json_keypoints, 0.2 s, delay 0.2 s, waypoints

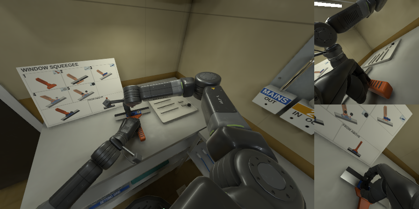R 543 -219 839, -1 0 -100, 97 -25 -1, 23, tips 15 27 124, 25 65 125, 6 66 125, -10 43 56, -22 42 51. L 422 -217 832, 32 -52 -79, -41 68 -61, 0, tips 21 -44 80, 17 -48 124, 6 -44 74, -10 -40 66, -22 -39 60. Base. Head -39 36. Camera 123 -56 1302, 55 -50 -67, -62 -78 8
{"right": {"points": [544.1, -218.5, 958.7, 522.3, -213.4, 838.9, 564.1, -224.3, 838.6], "thumb": [15.0, 27.2, 124.1], "index": [24.8, 65.1, 125.0], "middle": [6.1, 65.9, 124.8], "ring": [-10.1, 43.2, 55.8], "little": [-22.4, 42.0, 50.8]}, "left": {"points": [383.8, -154.9, 927.2, 417.8, -210.6, 826.0, 426.0, -224.2, 838.2], "thumb": [21.2, -43.6, 80.4], "index": [17.2, -48.0, 124.5], "middle": [6.2, -43.5, 74.4], "ring": [-10.2, -40.0, 65.9], "little": [-22.4, -39.1, 59.7]}, "base": [0.0, 0.0, 0.000], "head": [-0.676, 0.635]}

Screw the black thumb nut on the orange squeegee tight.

{"right": {"points": [544.0, -218.7, 958.5, 521.3, -229.9, 838.6, 565.6, -207.4, 838.4], "thumb": [14.9, 24.4, 124.1], "index": [24.3, 69.0, 125.5], "middle": [6.1, 68.8, 124.7], "ring": [-10.0, 40.4, 63.0], "little": [-21.4, 39.5, 54.8]}, "left": {"points": [384.2, -156.1, 919.1, 418.1, -210.2, 817.0, 426.5, -223.8, 829.0], "thumb": [22.0, -43.7, 80.3], "index": [17.2, -48.0, 123.5], "middle": [6.2, -43.7, 74.9], "ring": [-10.2, -39.9, 66.8], "little": [-22.4, -39.1, 59.6]}, "base": [0.0, 0.1, 0.000], "head": [-0.672, 0.633]}
